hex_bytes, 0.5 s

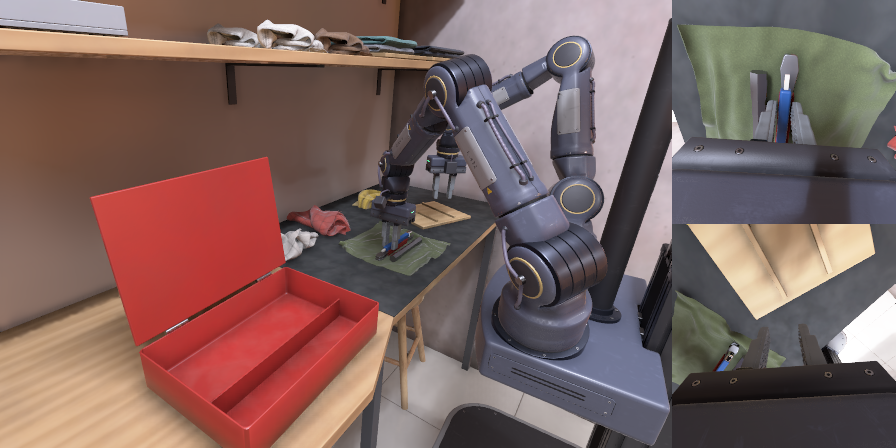R 343 355 1140, 0 100 0, 99 0 10, 34. L 160 439 946, 0 100 0, -80 0 61, 17. Base. Camera 471, 1 38 93, 100 -2 0

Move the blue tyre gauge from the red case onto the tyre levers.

800800800800800800AFE8027FE747800800800D85800800800
